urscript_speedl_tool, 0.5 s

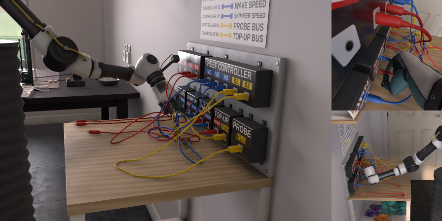R 62 324 1157, 47 88 11, 22 0 -98, 1, tips 18 34 106, 18 56 108, 6 45 62, -10 43 56, -22 42 51. Base. Camera 373, 0 26 97, 100 -1 0

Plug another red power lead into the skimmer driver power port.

speedl(in_tool([0.005, 0.001, 0.003, 0.00, 0.00, 0.00]), a=5)
rq_move(254)
set_thumb([0.002, 0.015, -0.008])
set_index([0.004, -0.014, -0.010])
set_middle([0.000, 0.000, 0.000])
set_ring([0.000, 0.000, 0.000])
set_little([0.000, 0.000, 0.000])
set_base([0.000, 0.000, 0.000])
